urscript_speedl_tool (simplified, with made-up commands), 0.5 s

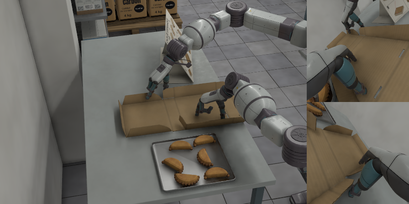R -37 1150 1626, -18 98 7, -75 -10 -66, 73, tips 21 -7 153, 22 117 156, 9 54 93. L 221 1175 1455, 0 100 0, 96 0 -29, 73, tips 21 5 153, 21 -121 155, 8 -54 92. Base. Camera 1195, -3 60 80, 100 5 0

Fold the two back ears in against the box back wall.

right: speedl(in_tool([0.000, 0.001, 0.005, 0.00, 0.00, 0.00]), a=5)
right: rq_move(98)
right: set_thumb([0.000, 0.000, 0.000])
right: set_index([0.000, 0.000, 0.000])
right: set_middle([0.000, 0.000, 0.000])
left: speedl(in_tool([0.001, 0.000, 0.000, 0.00, 0.00, 0.00]), a=5)
left: rq_move(102)
left: set_thumb([0.000, 0.000, 0.000])
left: set_index([0.000, 0.002, -0.001])
left: set_middle([0.000, 0.000, 0.000])
set_base([0.000, 0.000, 0.000])
